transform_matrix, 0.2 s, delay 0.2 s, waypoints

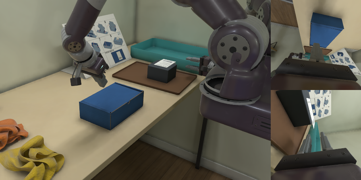R 485 -533 93, 100 -7 -7, 7 0 100, 33. L 512 110 188, 4 -58 -81, 100 6 0, 0. Base. Camera -90 764 586, 52 -74 -43, -81 -59 4
right matrix: 0.069 0.069 0.995 0.485 0.998 0.002 -0.069 -0.533 -0.006 0.998 -0.068 0.093; gripper: 0.033
left matrix: -0.049 0.998 0.037 0.512 0.813 0.061 -0.579 0.110 -0.580 0.002 -0.815 0.188; gripper: 0.000
base: 0.000 0.000 0.000

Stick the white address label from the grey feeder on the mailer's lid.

right matrix: 0.072 0.070 0.995 0.496 0.997 0.002 -0.072 -0.531 -0.007 0.998 -0.070 0.088
left matrix: -0.048 0.998 0.037 0.511 0.813 0.061 -0.579 0.109 -0.580 0.002 -0.815 0.189
base: -0.001 0.001 0.000
